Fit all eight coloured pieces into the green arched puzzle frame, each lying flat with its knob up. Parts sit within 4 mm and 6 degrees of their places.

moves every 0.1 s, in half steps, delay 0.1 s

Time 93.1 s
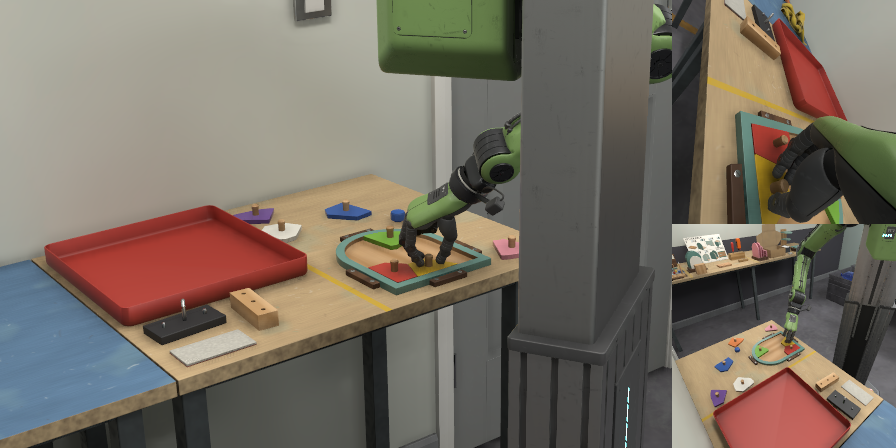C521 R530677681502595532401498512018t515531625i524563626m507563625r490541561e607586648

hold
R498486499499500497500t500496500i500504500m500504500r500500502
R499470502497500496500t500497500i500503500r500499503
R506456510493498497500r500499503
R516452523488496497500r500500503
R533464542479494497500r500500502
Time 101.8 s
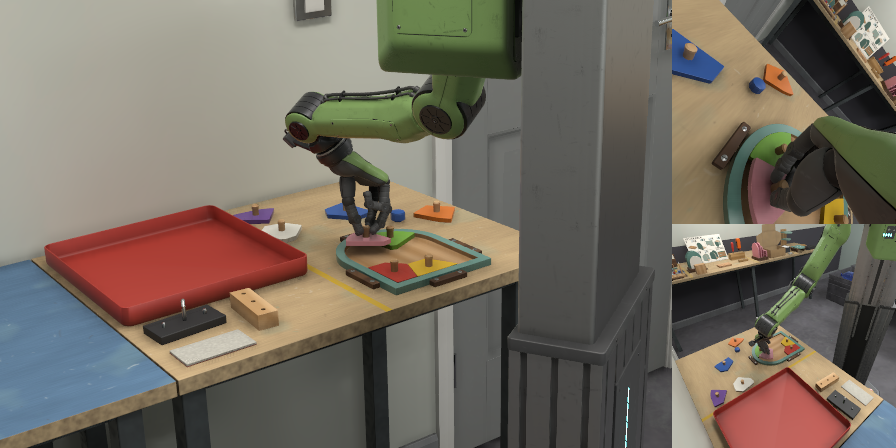C521 R503673709501597474587512548006t515536625i524557626m506558625r490541561e536607662

R498504504505506503500
R497506501
R498506499
R500506500
R500506500500500500500
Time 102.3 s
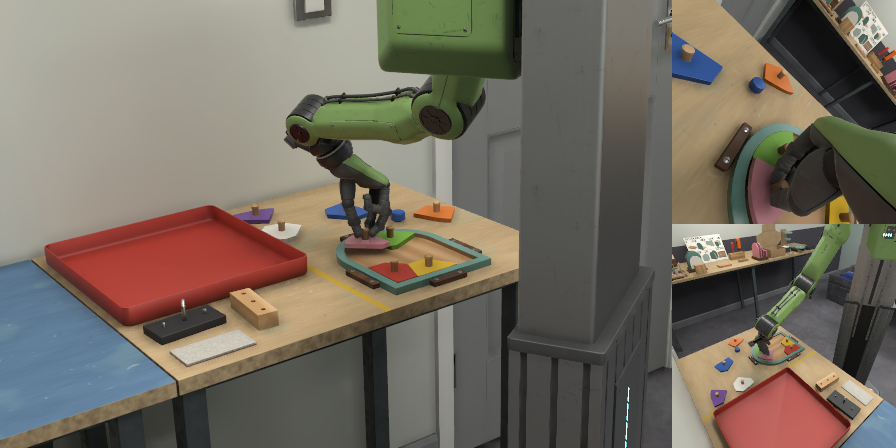C521 R503675709499597477588512546006t515536625i524557626m506558625r490541561e536607661

R501508503
R500510504499498502500
R499508502
R498506499t501504499i499498499m500498499
Rt500501500i500499500m500499500
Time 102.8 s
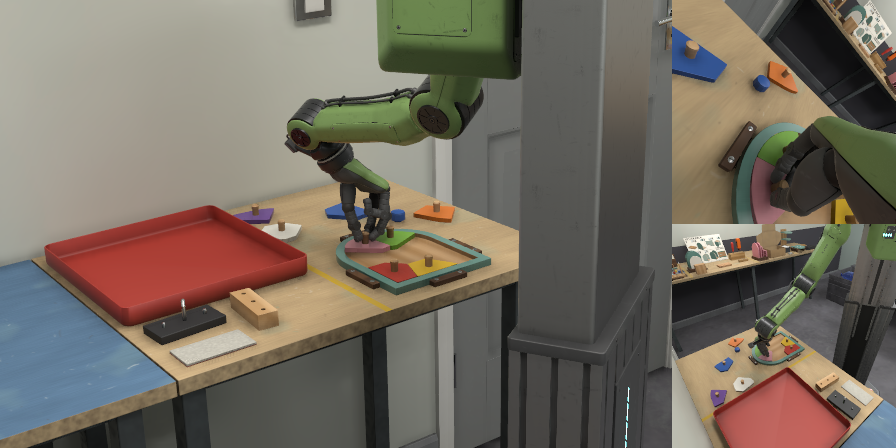C521 R503677710499597476587513547006t515536625i524556626m506558625r490541561e535607661

Rt500499500i500501500m500501500
Rt500498500i500502500m500503500
Rt500497500i500504500m500504500
Rt500496500i500505500m500504500
Ri500504500r500499502
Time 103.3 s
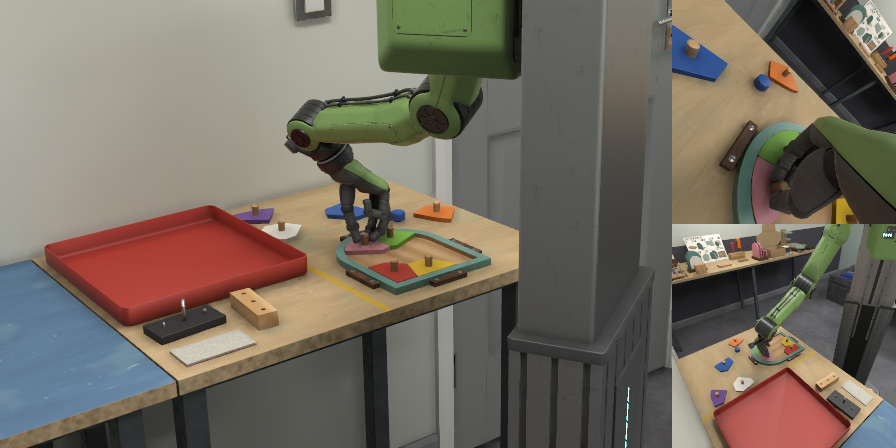C521 R503677710498597476587513547013t515533625i524560626m506562626r490541561e535607661

Rt500499499m500501500r500499503
Rm500499500r500499504
hold
hold
hold
R501486498501500498500t500497500i500504499m500504500
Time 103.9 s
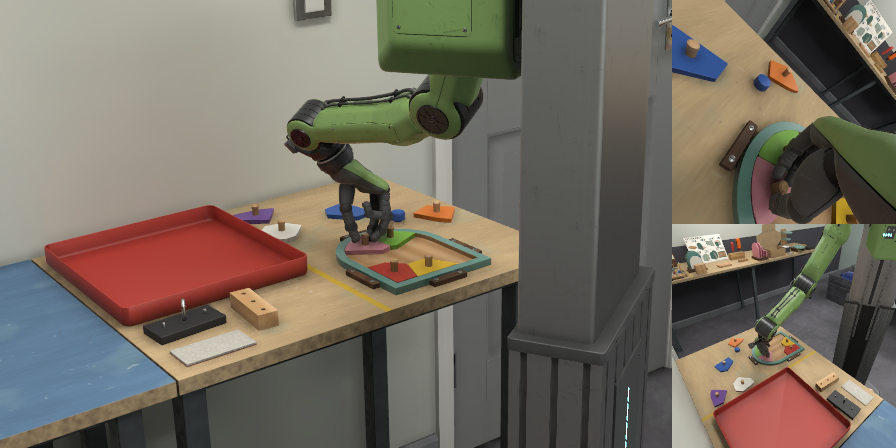C521 R503677710498597476587513547016t515531624i524562626m506562626r490540566e535607661

R500470500i499504499
R495452511504496500500i500503500
R490440526507490503500
R482436547510484507500
R477436562513478510500i500499500
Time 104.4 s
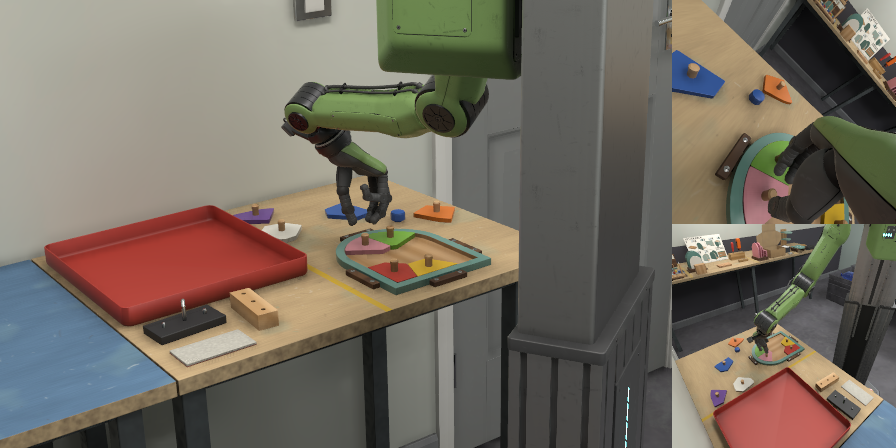C521 R502668712499598479586512550023t515528624i524567625m506566626r490540566e538606663

R472436573516474512500
R470438574518472513500
R471446566516476512500
R474456556515478509500
R480466542512484508500
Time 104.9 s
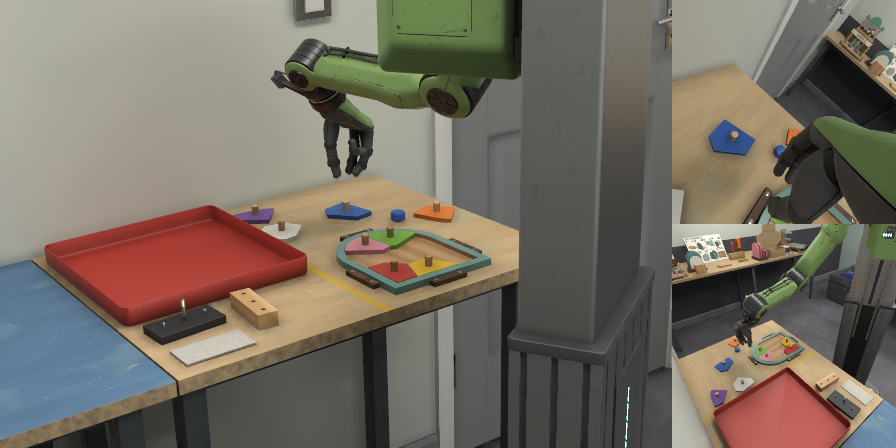C521 R495652731492599492571511569023t515528624i524566625m506566626r490540566e540601671

R486476529509488504500
R493488514505494503500
R498496504
hold
hold
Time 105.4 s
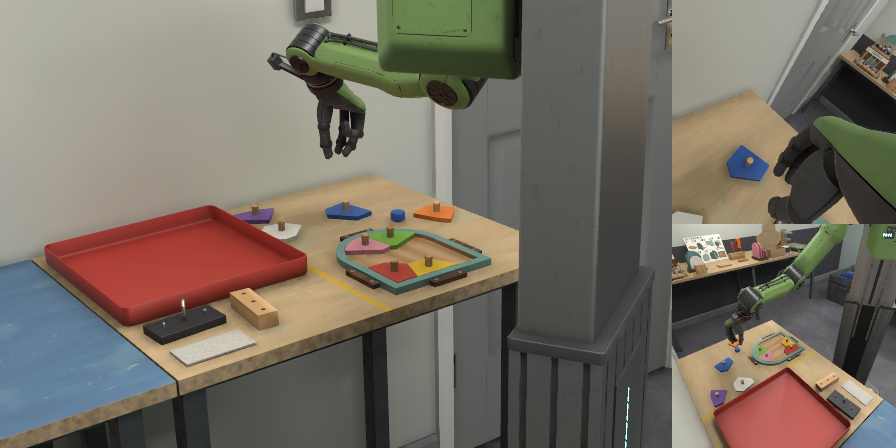C521 R492646738488599498564509577023t515528624i524566625m506566626r490540566e540599673

R500504500
R500516500e500516500
R500534500e500536500
R500548500e500548500
R498554499e501548498
R498556499e499548497
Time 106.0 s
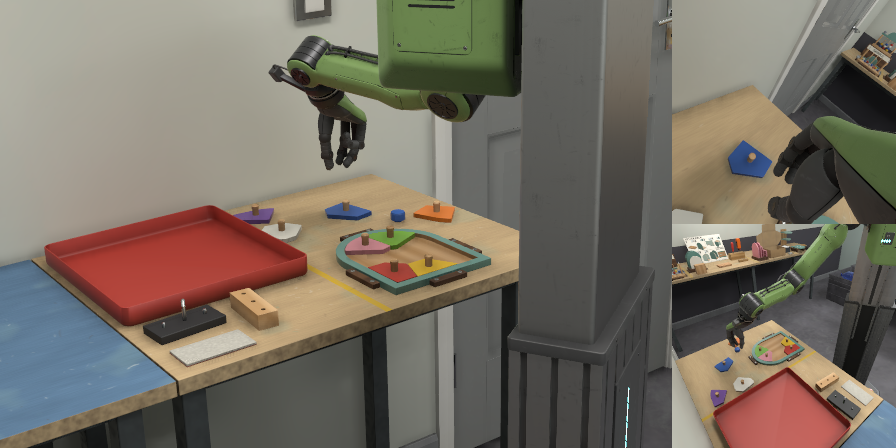C521 R492653738488599498564509576023t515528624i524566625m506566626r490540566e540605673

R498550499e501546498
R500538500e502544501
R500524500e501536503
hold
hold
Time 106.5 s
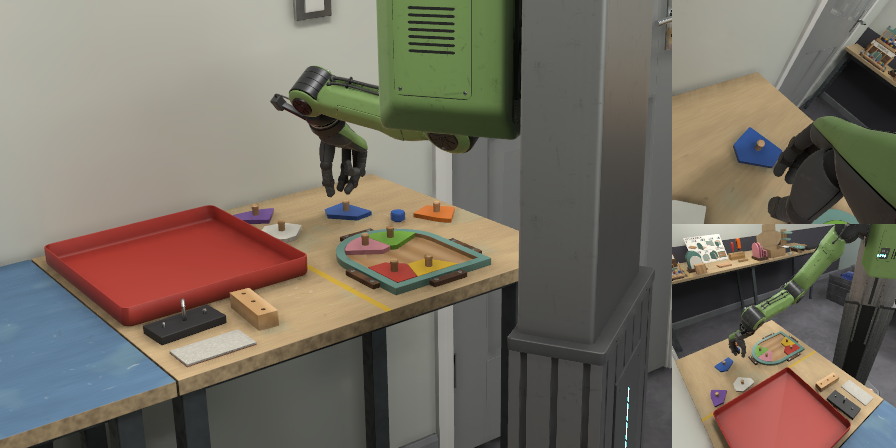C521 R492665738488599498564509576023t515528624i524566625m506566626r490540566e540617673

hold
hold
hold
R501502512504500502500
R505504527508500506500
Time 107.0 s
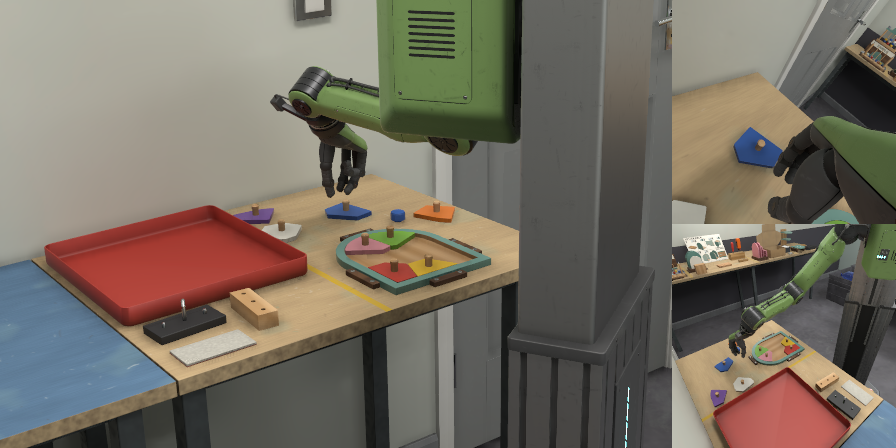C521 R492665738488599498564509576023t515528624i524566625m506566626r490540566e540617674

R509506546514502509500
R511506561516502512500
R513504566518502513500
R513504561516502512500
R511502547513502510500
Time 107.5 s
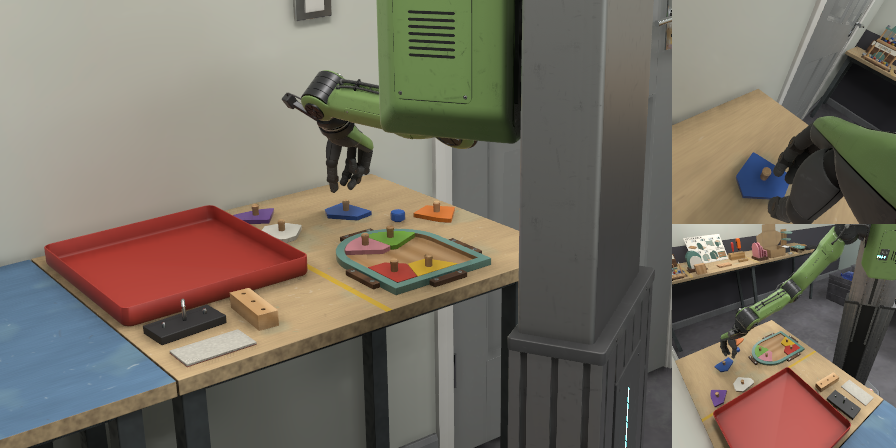C521 R494666751480598510564505577023t515528624i524566625m506566626r490540566e542615676

R508500530510500507500
R505500513
R503500504502500501500
hold
hold
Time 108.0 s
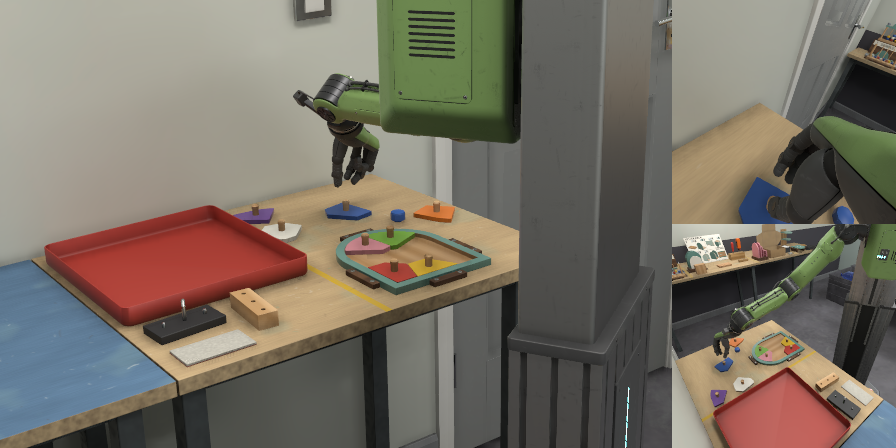C521 R495667759475595517564504577023t515528624i524566625m506566626r490540566e543614678

R502514501499500502500
R502532501
R500544500496500503500
R500548500496500505500t500504500i500495500m500495500
R500540500t500505500
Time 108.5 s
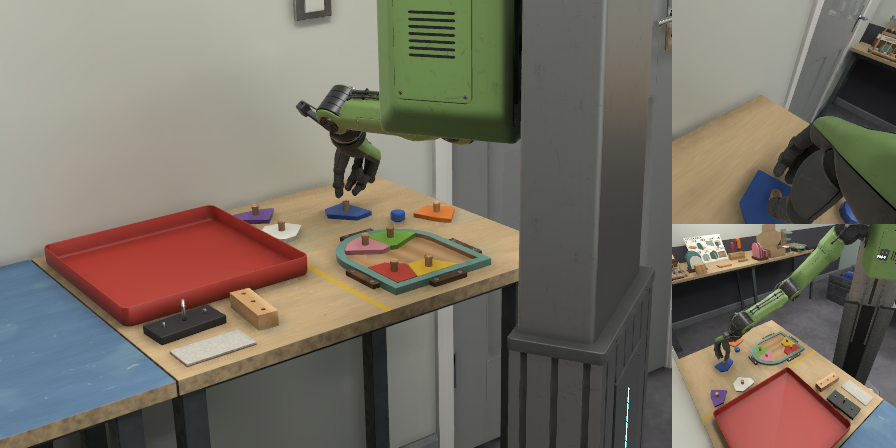C521 R496673759473595515564506576022t515528624i524565625m506566626r490540566e542614677

R503524499499500502500t500505500i500494500m500494500
R501510498t500505500i500494500m500494500
R501504498500500500500t500504500i500494500m500494500
Rt500505500m500494500
Rt500501499i499497499m500499499
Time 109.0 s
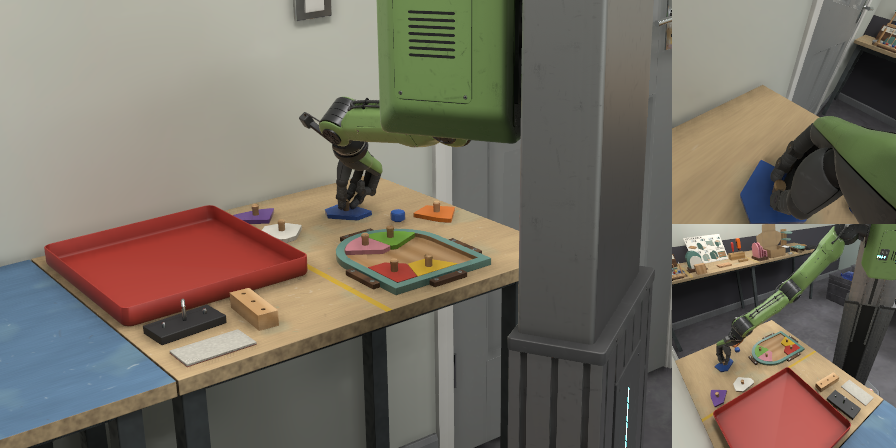C521 R496678759472595514564508576008t515534625i524557626m506557626r490540566e540615677

Rt501505498i499497498m500498498r500500499
Ri499497499r500501498
R500498500m500499500r500500497
R498484499501500498500r500501498
R500468500504500497500
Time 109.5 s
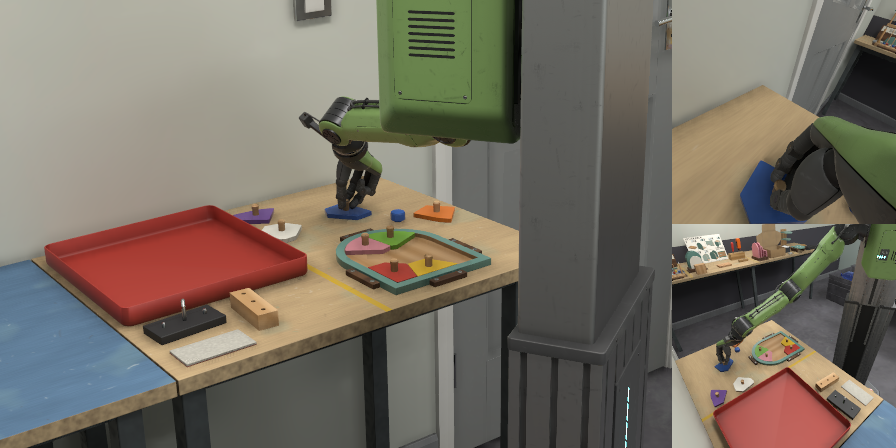C521 R496678759472595514564508576007t515535624i524557626m506556626r490540563e540615677

R504450491506502496500
R512440475508506497500
R526448446508508497500
R540468419508508497500
R551486405507508499500m500498499r500500499
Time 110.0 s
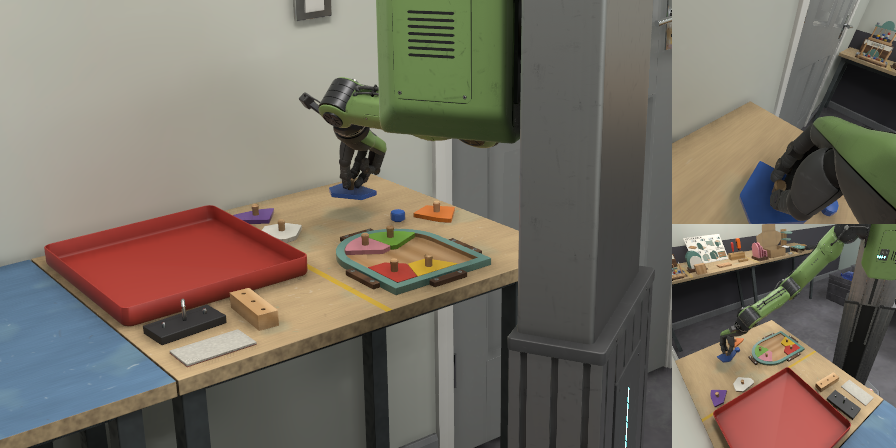C521 R500665751475595521567501574007t515535624i524557626m506556626r490541563e550616676

R555494402504508500500
R556500405504508500500
R558502406502508501500
R560504406501508503500
R561504407499506502500
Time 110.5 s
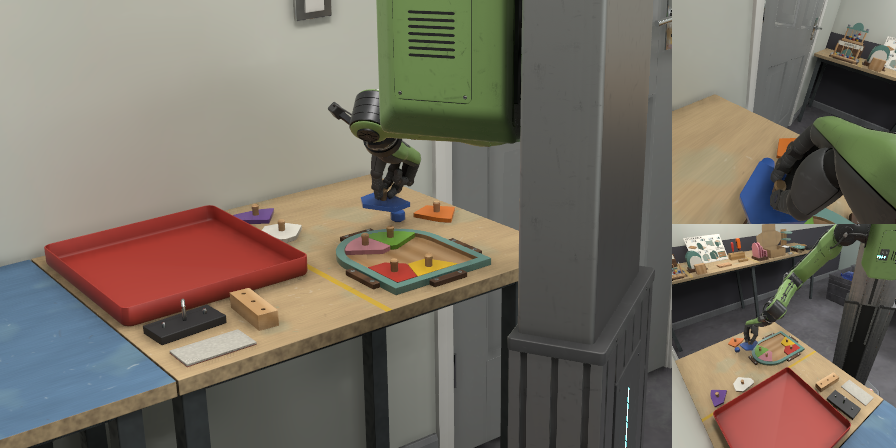C521 R515664726477593527572498569007t515535624i524557626m506556626r490541562e574615669

R563502408499506502500
R565502409496506503500
R566506412494506504500
R565512418492508503500
R558526434489506504500
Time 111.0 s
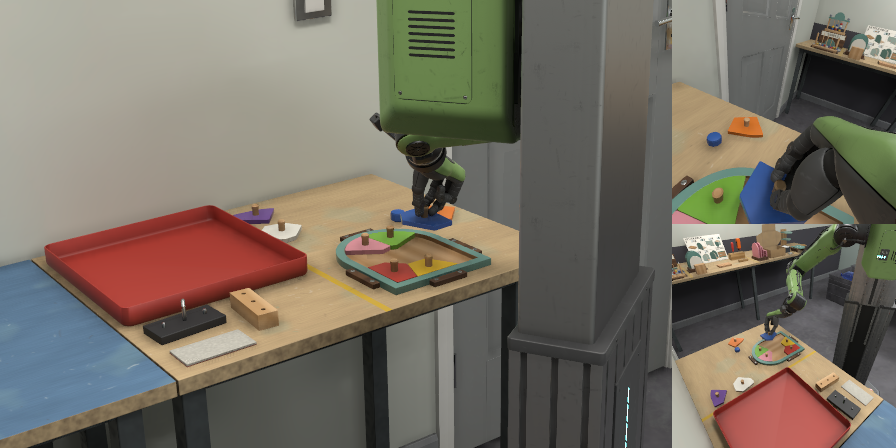C521 R532664702476593527576501565007t515535624i524557626m506556626r490541562e594607663

R544538454489504504500
R524540476490504502500
R506534492493502501500
R498520499
hold
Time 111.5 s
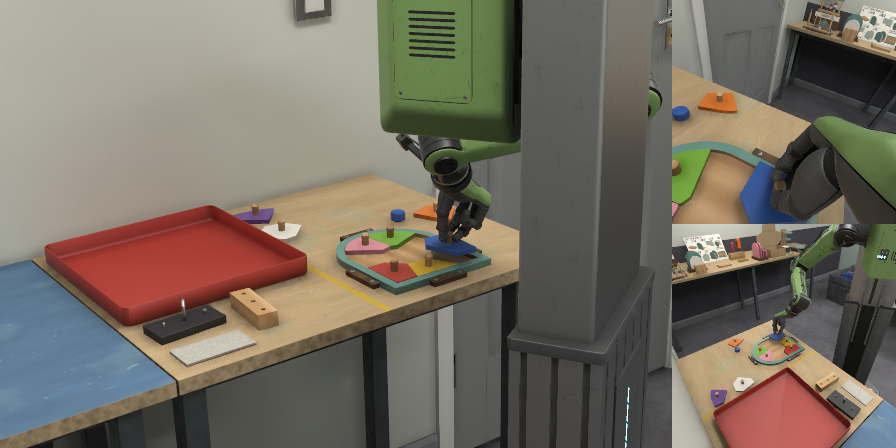C521 R539673694474594521578507562007t515535624i524557626m506556626r490541562e601605657

hold
hold
R497500501498500490500
R495500502495500482500
R495502502495500487500
R497504501
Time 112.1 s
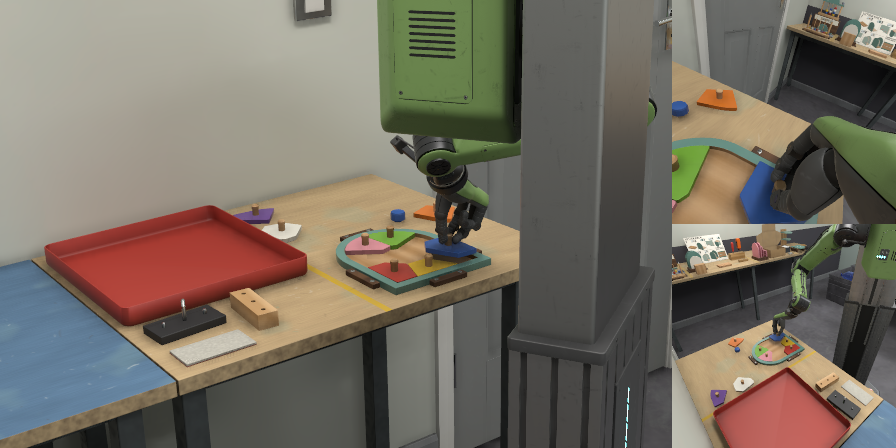C521 R539673694480596519578504562007t515535624i524557626m506556626r490541562e599608655

R500508500t500504499
R502512501499500502500
R503514499497502501500
R504514497
R503510499
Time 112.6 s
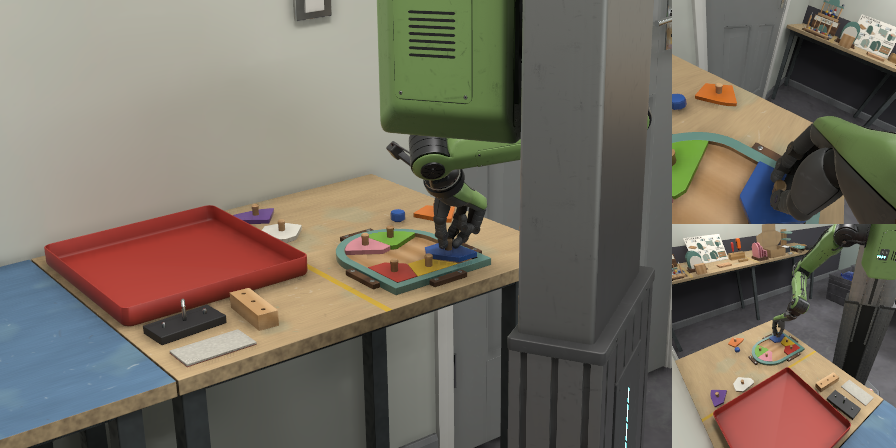C521 R539676694482597517579504562007t514535624i524557626m506556626r490541562e597610654

R503506499t501503499m500499499
Rt500501500i500499500m500499500
Rt500499500i500501500m500501500
R500500500500500500500t500498500i500503500m500503500
Rt500497500i500504500m500504500
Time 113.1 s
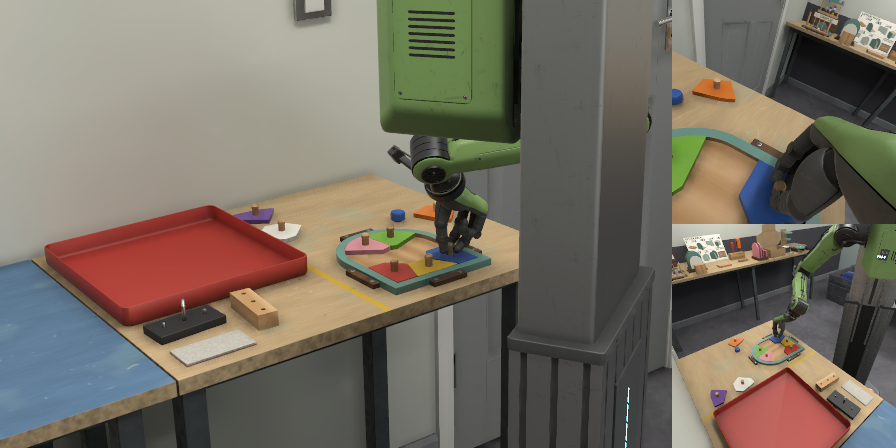C521 R539677694482597517579504561009t514533624i524558626m506557625r490541562e597611653

Rt500496500i500504500m500504500
Rt500499500i500504500m500504500r500500501
Rt501500500i500502499r500499503
Rr500499503
Rr500500503
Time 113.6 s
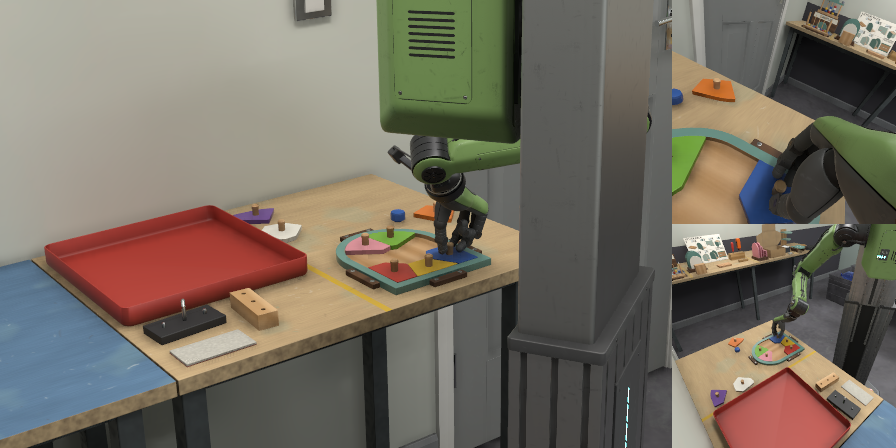C521 R539677694482597517579504561017t515531624i524563626m506562625r490540564e597611653

hold
Ri500499500r500500501
hold
R498496499t500497500i500503500m500503500
R499484497503500499500
R500470500505500498500
R494458513509506495500
